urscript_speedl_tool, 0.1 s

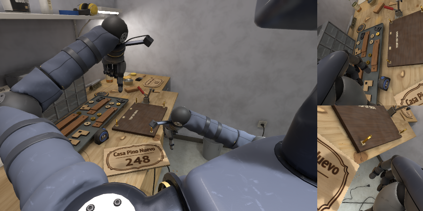R 66 512 665, 8 100 4, -26 -2 96, 46, tips 15 3 125, 16 85 125, 6 43 74, -10 40 66, -21 39 60. L -140 230 633, -3 100 0, 27 1 -96, 46, tips 15 -3 126, 15 -85 126, 6 -43 74, -10 -40 65, -22 -39 59. Base. Camera 586, 2 45 90, 100 -4 0

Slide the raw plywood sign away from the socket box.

speedl(in_tool([0.000, 0.000, 0.000, 0.00, 0.00, 0.00]), a=5) # right
rq_move(144) # right
set_thumb([0.000, 0.000, 0.000]) # right
set_index([0.000, 0.000, 0.000]) # right
set_middle([0.000, 0.000, 0.000]) # right
set_ring([0.000, 0.000, 0.000]) # right
set_little([0.000, 0.000, 0.000]) # right
speedl(in_tool([-0.079, 0.019, 0.225, 0.01, -0.09, 0.00]), a=5) # left
rq_move(152) # left
set_thumb([0.000, 0.014, 0.003]) # left
set_index([0.000, 0.000, 0.000]) # left
set_middle([0.000, 0.000, 0.000]) # left
set_ring([0.000, 0.000, 0.000]) # left
set_little([0.000, 0.000, 0.000]) # left
set_base([0.000, 0.000, 0.00])
